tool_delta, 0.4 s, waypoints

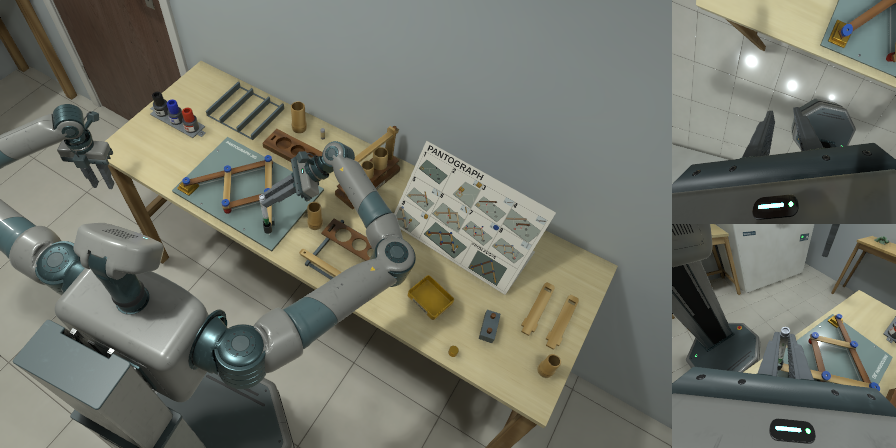R -199 1333 973, -81 57 -14, -17 1 99, 15. L -687 1331 1031, -1 100 0, 100 1 -10, 36. Base. Camera 1534, 0 83 55, 100 0 0

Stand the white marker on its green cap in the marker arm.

R471501520500500500485 L500500500 B500500500
